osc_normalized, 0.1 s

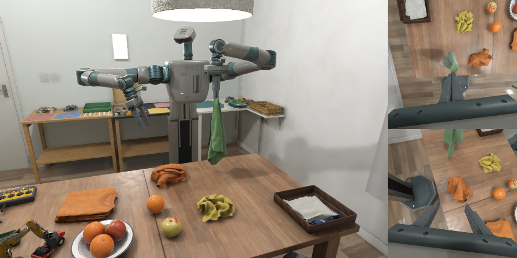R 408 -357 301, 16 34 -93, 91 -41 0, 80. L 510 26 471, 0 -1 -100, 10 -100 1, 1. Base. Camera 1721 -470 712, -91 28 -32, 29 96 0

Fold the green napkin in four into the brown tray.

[0.000, 0.000, 0.000, 0.000, 0.000, 0.000, -0.25, 0.000, 0.000, 0.000, 0.000, 0.000, 0.000, 1.00, 0.000, 0.000, 0.000]
